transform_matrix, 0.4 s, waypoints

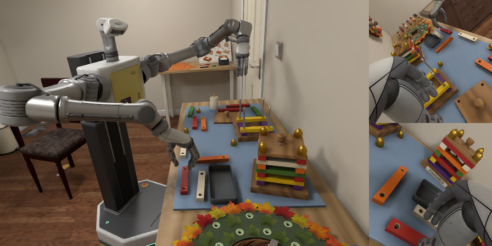R 582 -283 83, 0 -1 -100, 92 39 -1, 32, tips 15 27 134, 25 74 136, 7 74 136, -11 76 132. L 599 339 256, 0 0 -100, -29 96 0, 30, tips 15 -27 134, 25 -74 136, 7 -74 135, -12 -74 131. Base. Camera 954 -881 558, -46 78 -42, 88 47 -8
right matrix: -0.390 0.921 -0.005 0.582 0.921 0.390 -0.005 -0.283 -0.003 -0.006 -1.000 0.083; gripper: 0.032; thumb: 0.015 0.027 0.134; index: 0.025 0.074 0.136; middle: 0.007 0.074 0.136; ring: -0.011 0.076 0.132
left matrix: -0.956 -0.293 0.005 0.599 -0.293 0.956 -0.002 0.339 -0.004 -0.003 -1.000 0.256; gripper: 0.030; thumb: 0.015 -0.027 0.134; index: 0.025 -0.074 0.136; middle: 0.007 -0.074 0.135; ring: -0.012 -0.074 0.131
base: 0.000 0.000 0.000

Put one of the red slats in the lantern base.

right matrix: -0.430 0.903 0.003 0.582 0.903 0.430 -0.004 -0.280 -0.005 0.001 -1.000 0.062; thumb: 0.015 0.026 0.134
left matrix: -0.965 -0.261 0.003 0.545 -0.261 0.965 0.003 0.426 -0.004 0.002 -1.000 0.260; thumb: 0.015 -0.028 0.134
